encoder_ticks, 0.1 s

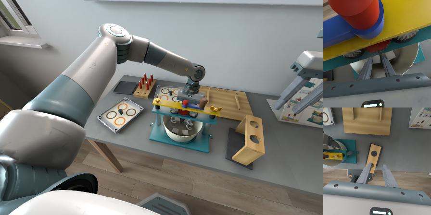R joints 116 50 -94 111 -69 98 -118, 530 -271 282, 0 0 -100, 0 -100 0, 42. L joints 101 16 -117 90 -59 71 58, 556 36 45, -30 -6 -95, 6 100 -8, 36. Torso joints 638. Base. Head 20 46. Camera 132 26 564, 65 24 -72, 34 -94 0
3366,2619,976,3313,1260,3168,703,42,3203,2231,714,3068,1372,2851,2704,36,638,0,0,2048,2276,2570

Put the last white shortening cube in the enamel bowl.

3366,2619,976,3313,1260,3168,703,42,3225,2233,729,3051,1393,2884,2690,36,638,0,0,2048,2274,2570
